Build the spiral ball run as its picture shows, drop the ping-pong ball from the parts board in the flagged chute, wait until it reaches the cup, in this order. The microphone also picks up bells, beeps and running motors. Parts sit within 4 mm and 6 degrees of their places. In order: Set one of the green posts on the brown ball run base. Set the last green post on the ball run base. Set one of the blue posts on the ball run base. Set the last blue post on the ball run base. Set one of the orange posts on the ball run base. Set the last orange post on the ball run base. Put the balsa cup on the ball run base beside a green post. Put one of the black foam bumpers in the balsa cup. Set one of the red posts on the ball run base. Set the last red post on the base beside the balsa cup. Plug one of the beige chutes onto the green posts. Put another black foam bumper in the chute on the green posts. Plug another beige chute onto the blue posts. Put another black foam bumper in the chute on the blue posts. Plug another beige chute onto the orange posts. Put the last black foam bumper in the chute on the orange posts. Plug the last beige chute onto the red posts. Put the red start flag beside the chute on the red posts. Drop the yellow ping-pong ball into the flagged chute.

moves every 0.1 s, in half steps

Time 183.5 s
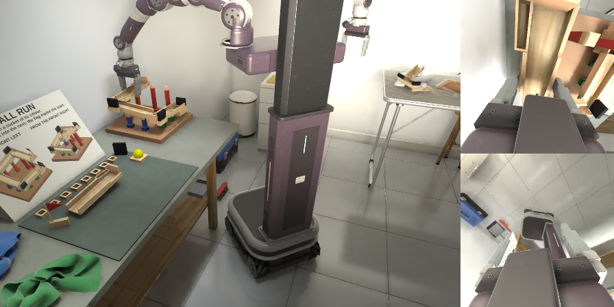C532 R646601639500600499570500428094e625479626 L384639609500600500593500462070e434534593

L502440480500486500500
L506440457500470500500
L508464427500450500500
L509488403500432500500
L509502393500424500500
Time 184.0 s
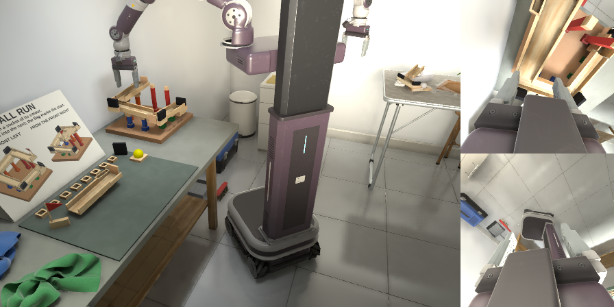C532 R646601639500600499570500428094e625479626 L385628595500600501600501496070e436523585

L509504393498422499466
L509508393498424499500
L508514394500424500500
L508530400500428500500
L508548404500432500500
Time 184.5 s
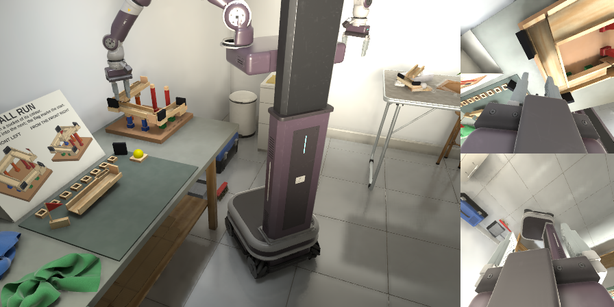C532 R646601639500600500570500428094e625479626 L387632567500600501580500560036e435523569

L507556409498434499500
L507558409497434500500
L507558409499436502500
L507558409499436502500
L507558409499436502500
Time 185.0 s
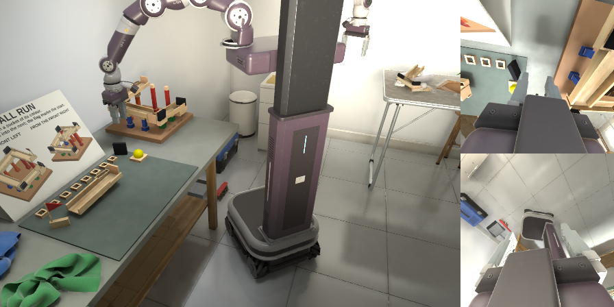C532 R646601639500600500570500428094e625479626 L388647544500600500532499595036e433537554

L508556414499438502500
L505546432499450502500
L504534454499466502500
L502518477497482500500
L502506494
